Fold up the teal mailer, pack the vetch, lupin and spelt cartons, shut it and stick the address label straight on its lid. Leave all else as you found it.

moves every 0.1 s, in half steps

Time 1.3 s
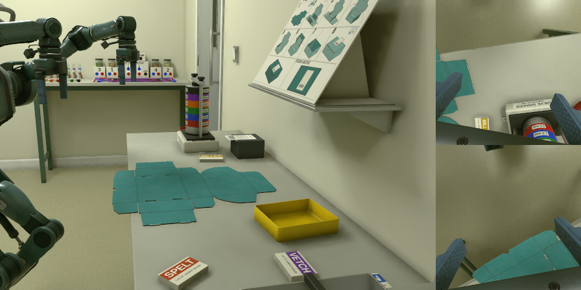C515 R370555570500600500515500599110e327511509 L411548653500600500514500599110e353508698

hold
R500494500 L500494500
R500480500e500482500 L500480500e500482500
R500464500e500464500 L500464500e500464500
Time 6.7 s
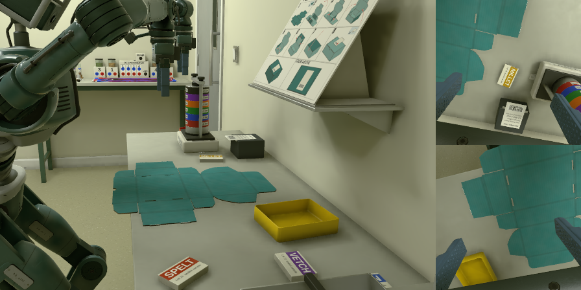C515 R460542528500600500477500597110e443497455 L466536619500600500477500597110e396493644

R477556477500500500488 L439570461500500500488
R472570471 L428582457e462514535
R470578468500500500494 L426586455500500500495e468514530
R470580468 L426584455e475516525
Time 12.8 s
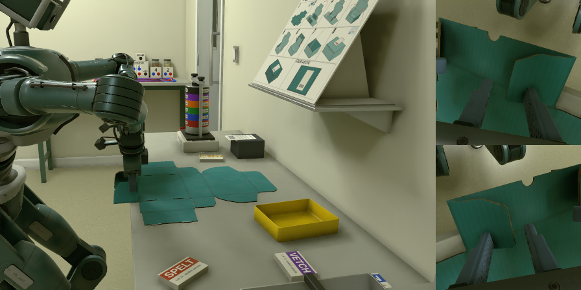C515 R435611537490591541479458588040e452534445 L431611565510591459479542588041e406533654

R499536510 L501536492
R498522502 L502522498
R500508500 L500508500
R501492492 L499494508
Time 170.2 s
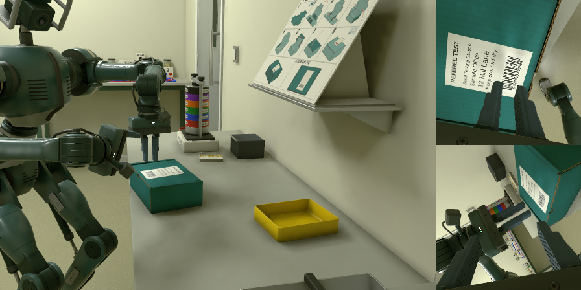C515 R446574501533524591471595485074e356564475 L451590538500600500410500457021e441534612

L489460524500500502519
L489470526
L489472526500500500518
L489472526
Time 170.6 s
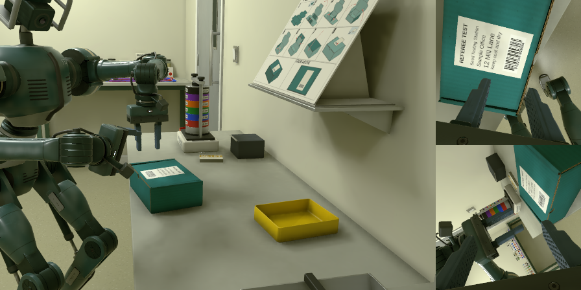C515 R446574501533524591471595486080e356564475 L448584543500600500410500457049e443530617

L487472526500500500518
L489472526
L489472524500500500518
L489474524
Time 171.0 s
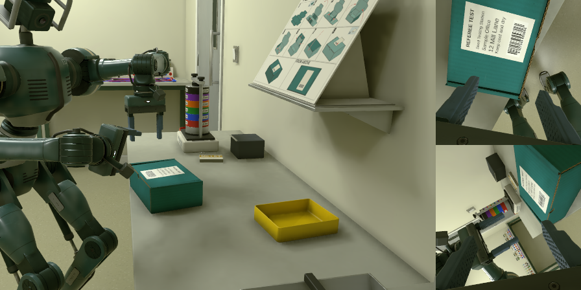C515 R446574501533524591471595486080e356564475 L446578548500600499410500457075e444527623

L489476524502500502509
L492480519
L493486511
hold
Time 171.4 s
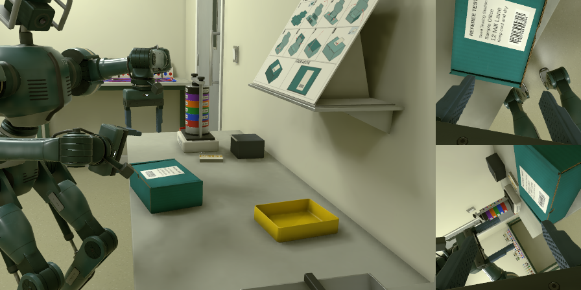C515 R446574501533524591471595485080e356564475 L444574551500600500410500457080e445525626

L498498502
hold
hold
hold
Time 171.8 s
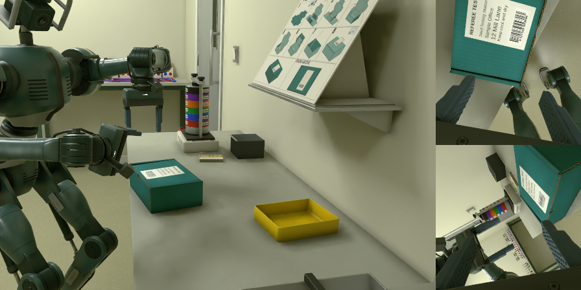C515 R446574501533524591471595485080e356564475 L444574551500600500410500457080e445525626

hold
hold
hold
hold
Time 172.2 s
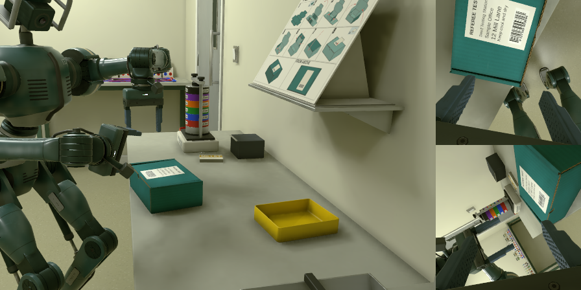C515 R446574501533524591471595485080e356564475 L444574551500600500410500457080e445525626

done
